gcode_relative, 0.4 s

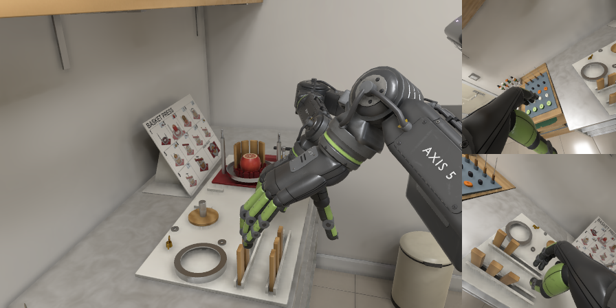R 420 -93 153, 0 0 -100, 98 -18 0, 21, tips 15 29 125, 24 65 125, 7 65 126, -10 40 66, -22 39 59. L 405 248 318, 0 -1 -100, -100 -1 0, 96, tips 15 12 123, 21 -106 124, 4 -106 125, -13 -107 122, -28 -104 102. Base. Camera 436 693 626, 10 -92 -39, -99 -10 -4

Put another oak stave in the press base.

T1 G91 G1 X-10.0 Y31.7 Z-20.0 A-0.1 B0.0 C-0.9 S21.0
T2 G91 G1 X0.0 Y0.3 Z-0.1
